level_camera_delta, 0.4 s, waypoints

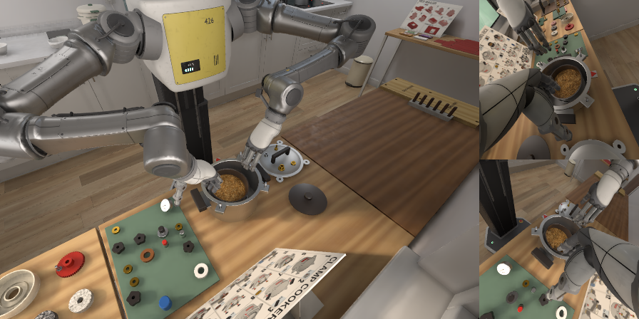R -121 507 375, -26 96 -6, 69 23 68, 92, tips 10 -4 134, 24 103 137, 6 106 135, -11 107 131. L 63 528 556, 0 97 25, 58 -20 79, 93, tips 10 3 134, 25 -106 135, 7 -106 135, -12 -107 131. Base. Camera 703, 1 71 71, 100 -2 0

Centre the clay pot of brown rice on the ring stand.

R540535532497477507493t500509501i500504499m500497500r500500500 L470529510504503500501t500500500i500500500m500500500r500500500 B500500500
